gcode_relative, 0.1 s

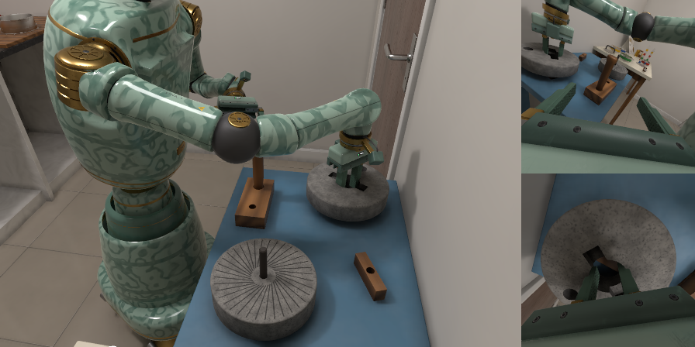R 628 -91 52, 0 1 -100, -71 -71 0, 34. L 340 26 128, 41 -90 -15, -89 -43 17, 110. Camera 575 -841 599, -17 80 -57, 98 20 -2

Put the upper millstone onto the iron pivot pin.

T1 G91 G1 X0.0 Y-0.3 Z7.0 A0.0 B0.0 C0.0 S47.1
T2 G91 G1 X0.3 Y0.2 Z-0.1
